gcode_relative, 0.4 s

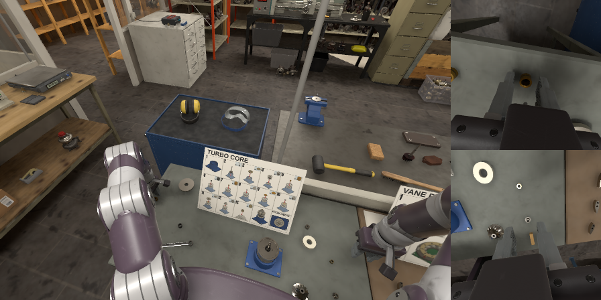R 333 -320 1094, 1 -1 -100, 0 -100 1, 32. L 423 491 904, 1 0 -100, 100 -2 1, 34. Base. Camera 20 24 1760, 67 19 -72, 28 -96 0

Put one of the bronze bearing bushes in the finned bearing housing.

T2 G91 G1 X0.2 Y0.0 Z-0.7 A0.0 B0.0 C0.0 S0.0
